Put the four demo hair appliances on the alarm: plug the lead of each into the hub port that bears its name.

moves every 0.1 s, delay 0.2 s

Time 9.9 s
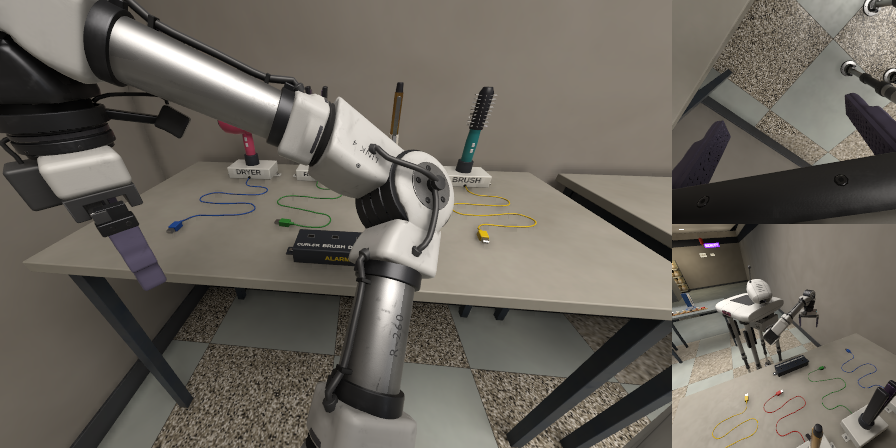C533 R441549300500600501573501432110e520534309

hold
R500498500
R500495500e500495500
R500490500e500489500
R500485500e500484500
R500480500e500481500
R500476500e499478500
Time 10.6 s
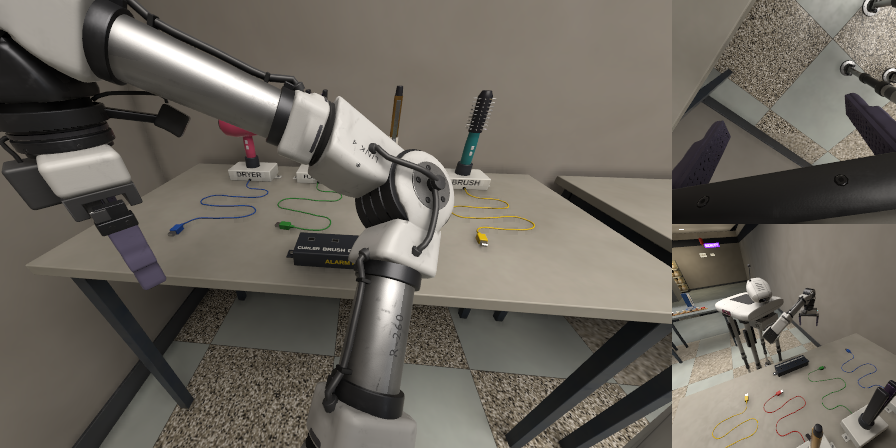C533 R441549300500600501573501432110e520535309

R500473500e498476499
R500476500e499478500
R500479500e500479500
R500480500e500479500
R500479500e500479500
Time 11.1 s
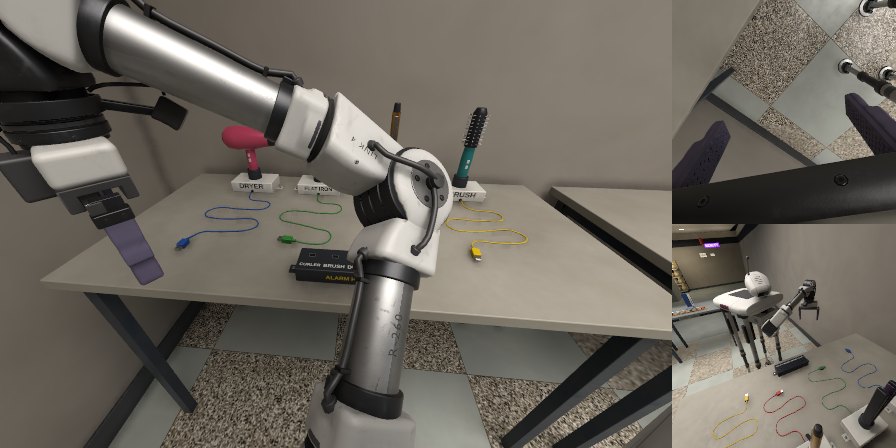C533 R441548300500600501573501432110e519534309

R500479500e500479500
R500480500e500479500
R500479500e500479500
R500480500e500479500
R500479500e500479500
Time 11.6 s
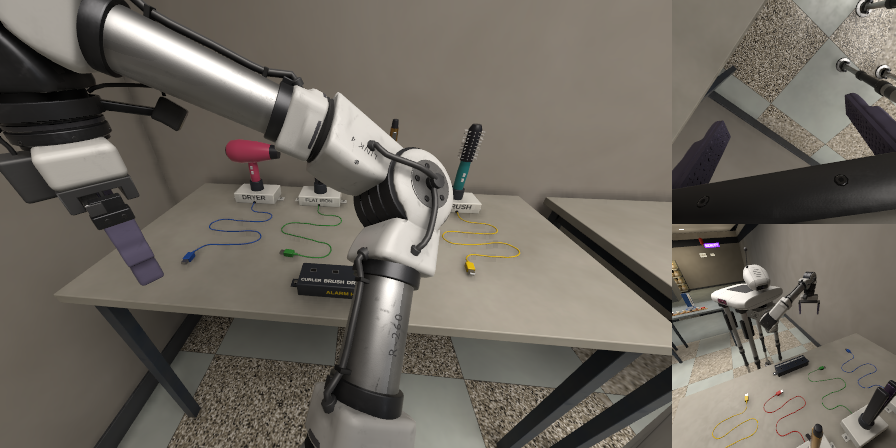C533 R441548300500600501573501432110e519534309

R500480500e500480500
R500480500e500480500
R500481500e500480500
R500480500e500480500
R500481500e500480500
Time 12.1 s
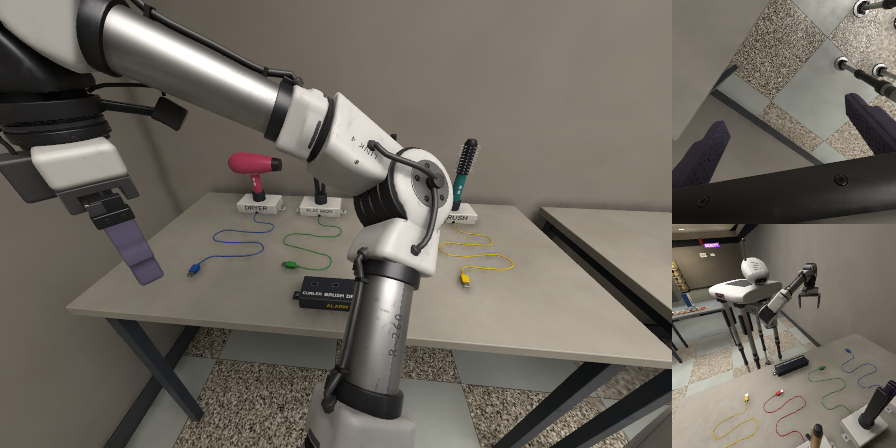C533 R441548300500600501573501432110e519534309

R500480500e500480500
R500480500e500480500
R500480500e500480500
R500480500e500480500
R500482500e501481501
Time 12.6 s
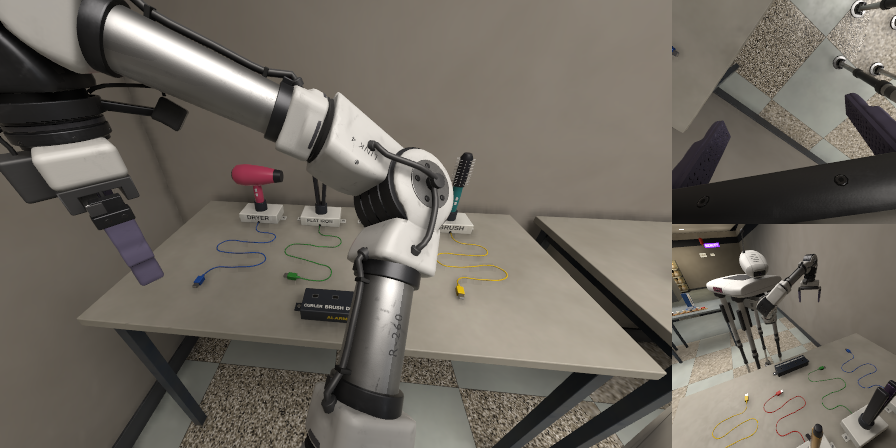C533 R441548300500600501573501432110e519534309

R500485500e502482501
R500490500e502487501
Re501494500
hold
hold
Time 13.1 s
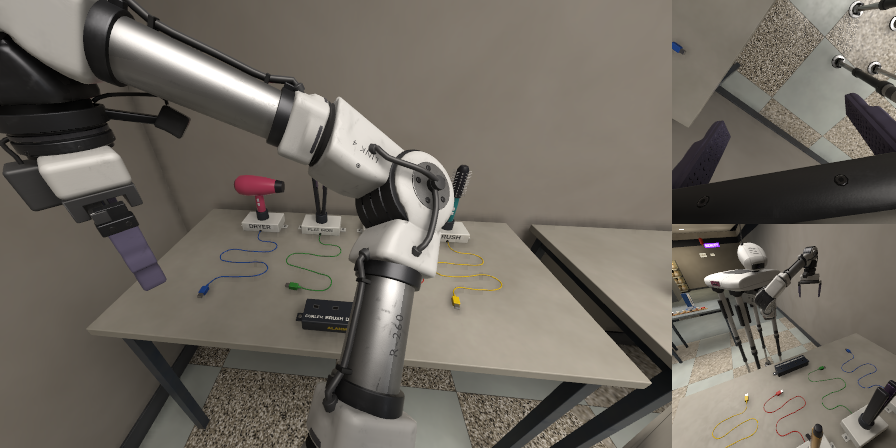C533 R441550300500600501573501432110e520534309

hold
hold
R500499500
B494503500
B481508500
B465514500
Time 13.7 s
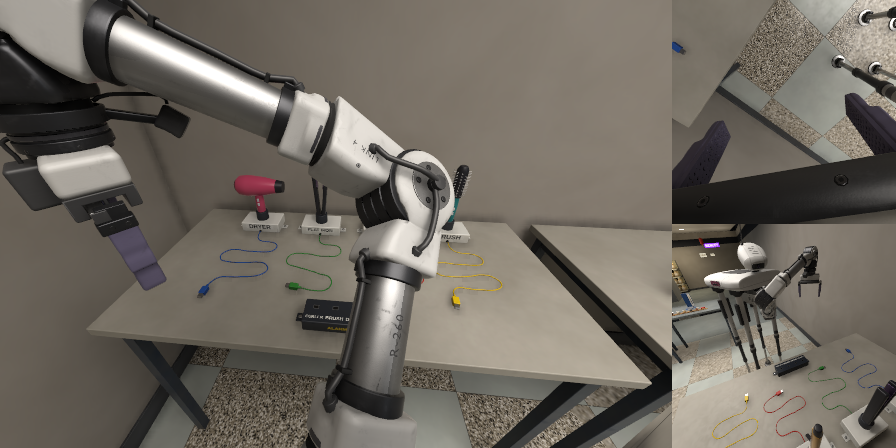C533 R441549300500600501573501432110e520534309

B454518500
B450520500
B453518500
B463515500
B478509500
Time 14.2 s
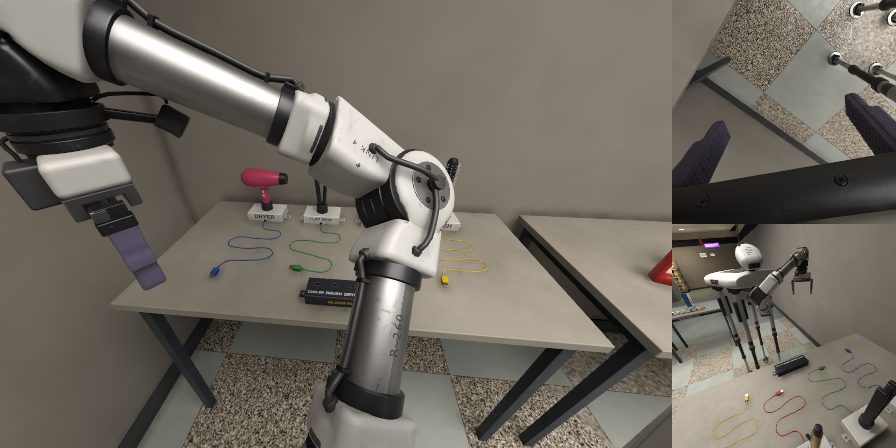C533 R441549300500600501573501432110e520534312

hold
hold
hold
hold
hold
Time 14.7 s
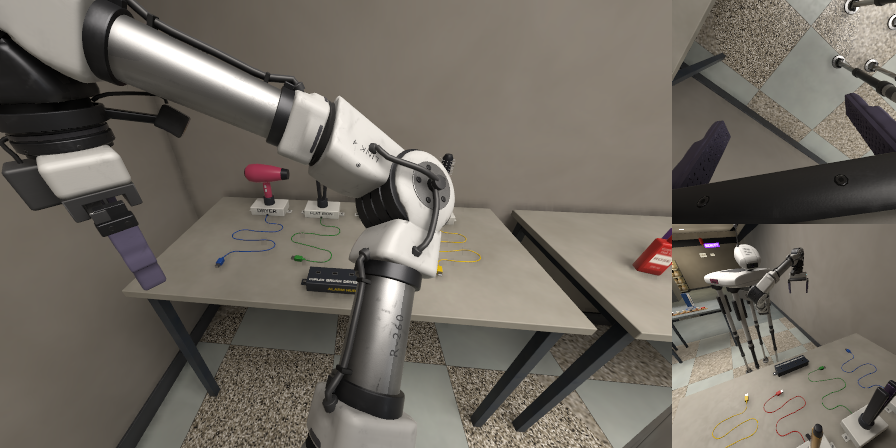C534 R441549300500600501573501432110e520534309

hold
R504506512499503501460
R508513524497507503460
R512519535496510505460
R514522541495512505500e524525504
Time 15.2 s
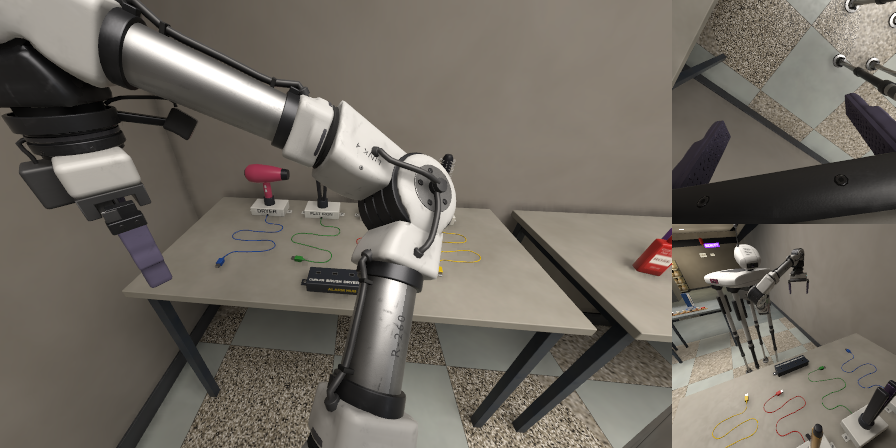C533 R442551303499600500571501430110e521535310

R515523543495513505500e524524502
R515523544496514506460e523522500
R515523545497513506460e525513493
R515523545497513506473e522511493
R515522545497513507500e518517497
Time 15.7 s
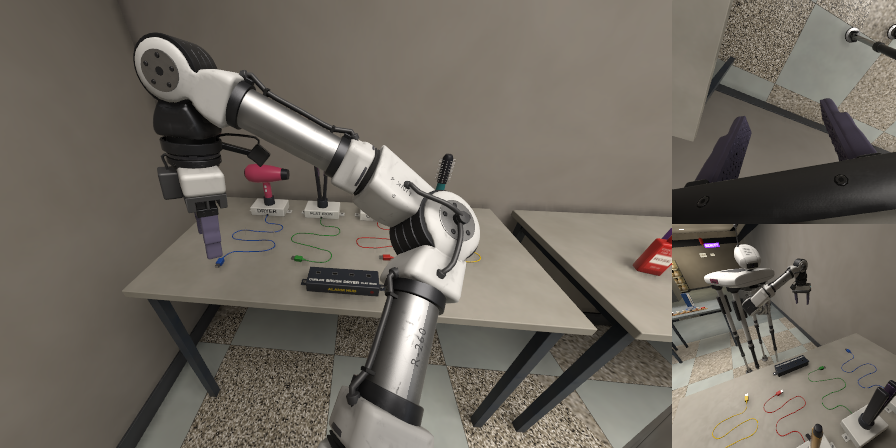C533 R449563325488599493553500415060e532548312

R514523545497513507500e514523501
R514523545498513507500e512523501
R514522545498513507500e509521502
R515522546498513507500e507520502
R515523546499513507500e506520502
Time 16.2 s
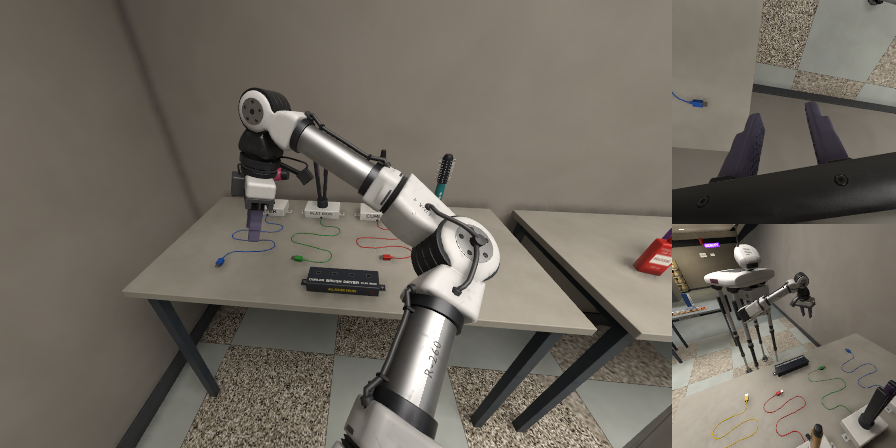C533 R457575349474596492532500405040e541557311

R515523546499514507500e504521503
R515523546499514507500e502518503
R514524546500513507500
R514525545501513507500
R512529541501513508500
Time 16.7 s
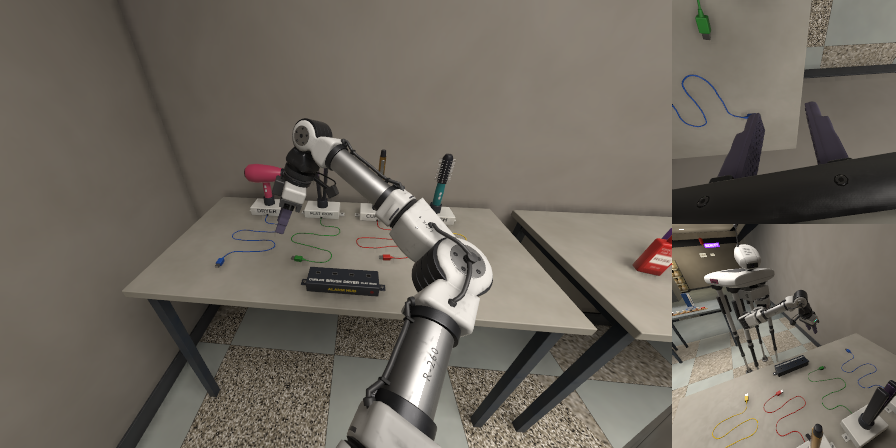C533 R465588374460592496508499400040e544568312

R511535537501513508500
R509541532501513507500
R507544526501513507500
R505544519502513507500
R504542513502511506500
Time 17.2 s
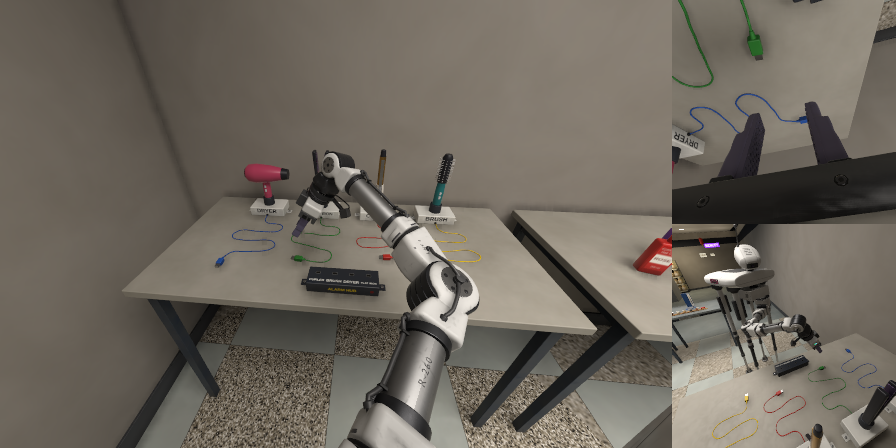C533 R471606393449586508484500401040e544582314

R502533508501508504500e507522492
R502522506501505502500
R501510503
hold
R500500500500500500500
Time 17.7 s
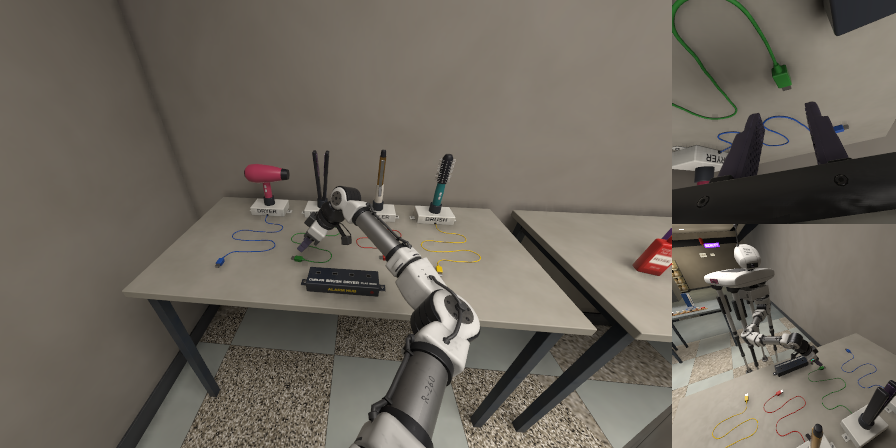C533 R472624399444581518470500405040e547596310

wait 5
R496510501500498500500
R493520502500495500500
R490526502500494500500
R491525502500494500500
R492523502e493508503
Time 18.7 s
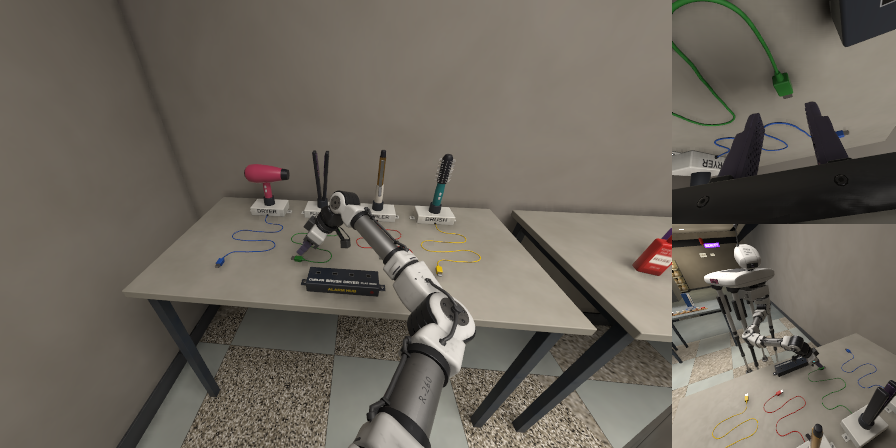C533 R471628399444581516473500404040e546599311

R493519502
R497511501
hold
R500500500
R500500500500500500460
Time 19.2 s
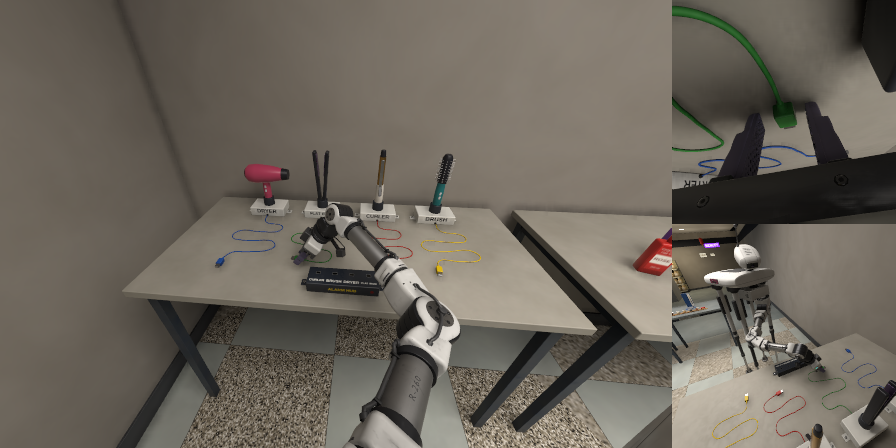C533 R467639400443581513478500402040e542603312

hold
hold
hold
hold
hold
hold
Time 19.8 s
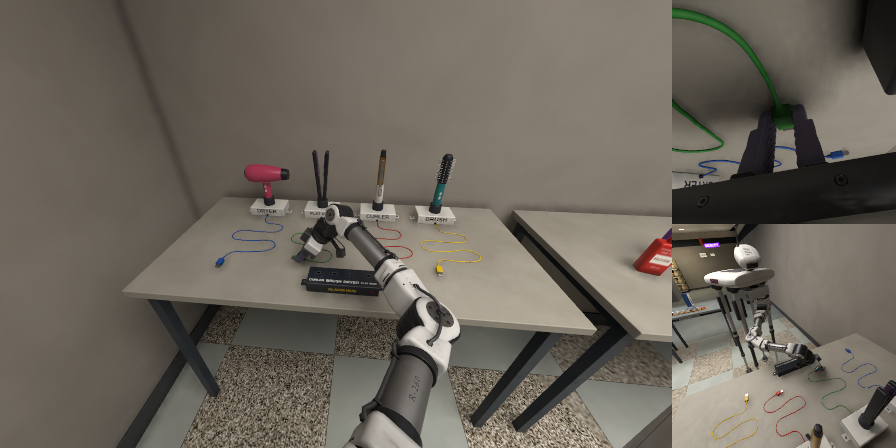C533 R467639400443581513478500402017e542603312

hold
R502491498500498498500
R504483496499495496500
R505479495499491492500
R506481495498487489500
R507482495499486487500
R508482495500486487500
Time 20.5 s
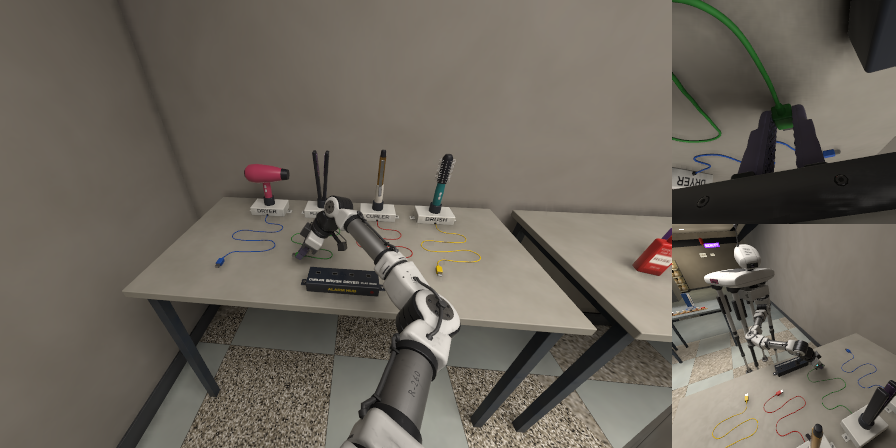C533 R469633399447584508485500401017e541598314

R509482494500486486500e488472508
R510483494501486486500
R513484493502486487500
R514486492502486487500
R516486492502486487500
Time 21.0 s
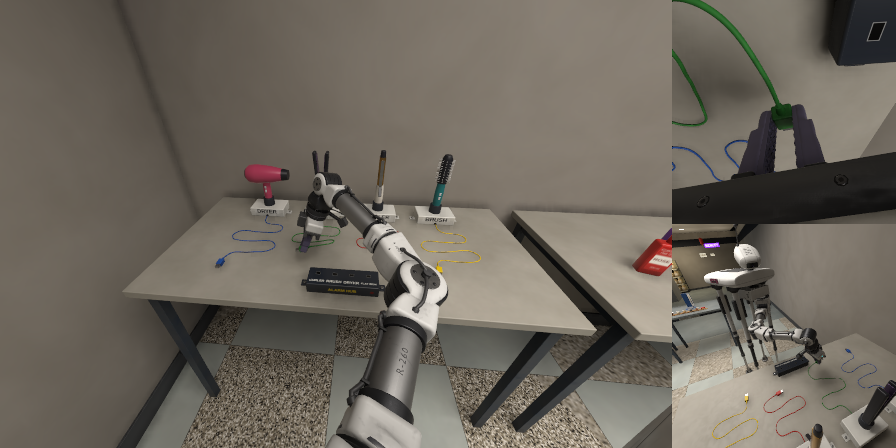C533 R473624396469595497511500401017e535585319

R517488492503486487500e503480496
R519491491504486488500
R519492490505486488500
R519494490506486488500
R520496491506486488500
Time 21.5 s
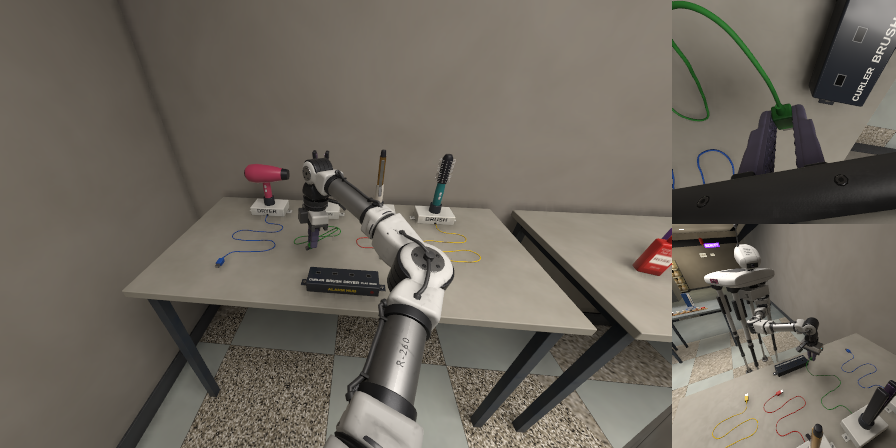C533 R482617392492600497537500407017e536575318

R520498491506487489500
R520499491507487489500
R520499491508486489500e520490484
R520499491508486490500e520490483
R520499491508486491500e521492481
